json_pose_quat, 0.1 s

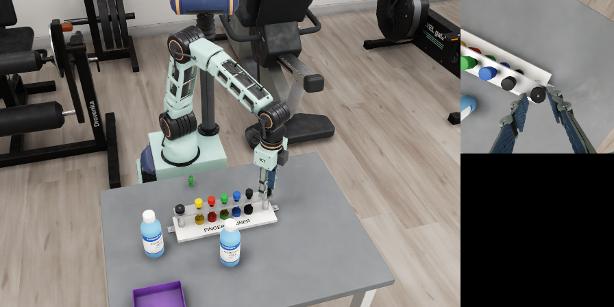R 409 212 1007, 0 0 -100, -67 74 0, 39. Base. Camera 1325 -162 2034, -72 20 -67, 26 97 1
{"arm": {"position": [0.409, 0.212, 1.007], "rotation": [0.001, -0.360, 0.933, -0.002], "gripper": 0.039}, "base": [0.000, 0.000, 0.000]}

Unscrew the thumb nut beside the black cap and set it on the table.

{"arm": {"position": [0.409, 0.212, 1.008], "rotation": [0.003, -0.124, 0.992, 0.000]}}
